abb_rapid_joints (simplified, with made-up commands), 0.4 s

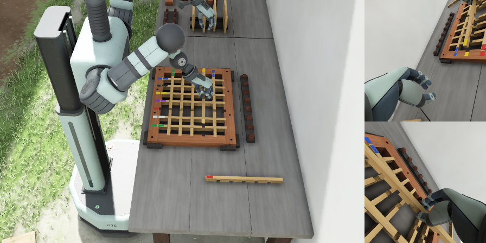R joints 129 -12 61 117 68 9 32, 420 15 94, 3 -13 -99, 100 0 3, 7, tips 13 30 104, 20 50 105, 5 50 104, -9 36 47. L joints 168 34 -35 115 -16 -20 -64, 428 407 152, 0 1 -100, -91 42 0, 18, tips 12 -24 104, 20 -54 105, 5 -54 105, -8 -34 55. Torso joints 637. Base. Camera 369 -1045 1160, -2 65 -76, 100 4 1
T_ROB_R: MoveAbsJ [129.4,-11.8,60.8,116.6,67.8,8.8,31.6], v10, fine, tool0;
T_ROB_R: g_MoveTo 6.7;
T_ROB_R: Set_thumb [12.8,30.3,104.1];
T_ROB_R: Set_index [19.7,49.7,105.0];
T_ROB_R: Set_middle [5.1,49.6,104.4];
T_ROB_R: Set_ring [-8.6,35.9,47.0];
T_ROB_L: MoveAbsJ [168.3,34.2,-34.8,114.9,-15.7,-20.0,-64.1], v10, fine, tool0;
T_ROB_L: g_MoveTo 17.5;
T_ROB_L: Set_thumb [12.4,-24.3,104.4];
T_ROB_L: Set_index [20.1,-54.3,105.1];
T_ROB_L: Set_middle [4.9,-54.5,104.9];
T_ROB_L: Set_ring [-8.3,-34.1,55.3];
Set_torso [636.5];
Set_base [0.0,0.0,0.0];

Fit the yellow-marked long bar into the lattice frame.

T_ROB_R: MoveAbsJ [128.0,-14.9,59.6,115.5,68.9,10.7,36.5], v40, fine, tool0;
T_ROB_R: g_MoveTo 0.0;
T_ROB_R: Set_thumb [14.8,49.1,96.2];
T_ROB_R: Set_index [18.2,40.0,101.1];
T_ROB_R: Set_middle [4.7,41.6,100.4];
T_ROB_R: Set_ring [-8.6,35.2,47.2];
T_ROB_L: MoveAbsJ [168.3,34.1,-34.7,114.9,-15.7,-20.0,-64.1], v10, fine, tool0;
T_ROB_L: Set_thumb [12.5,-23.9,104.4];
T_ROB_L: Set_index [20.1,-53.6,105.1];
T_ROB_L: Set_middle [4.9,-54.2,104.9];
T_ROB_L: Set_ring [-8.3,-34.1,54.8];
Set_base [0.2,0.0,0.0];
